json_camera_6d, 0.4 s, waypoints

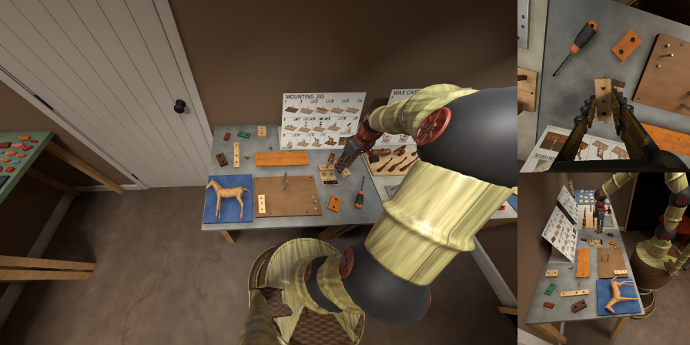R 392 -28 801, 1 51 86, -94 30 -17, 29. Base. Head 0 58. Camera 799, 0 -52 -85
{"arm": {"position": [0.392, -0.028, 0.801], "rotation": [0.345, 0.805, -0.483, -0.939, 0.300, -0.169], "gripper": 0.029}, "base": [0.000, 0.000, 0.000], "head": [-0.003, 1.020]}

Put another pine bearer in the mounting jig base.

{"arm": {"position": [0.281, 0.081, 0.749], "rotation": [0.086, 0.852, -0.516, -0.996, 0.077, -0.038], "gripper": 0.020}, "base": [0.000, 0.000, 0.000], "head": [-0.003, 1.020]}
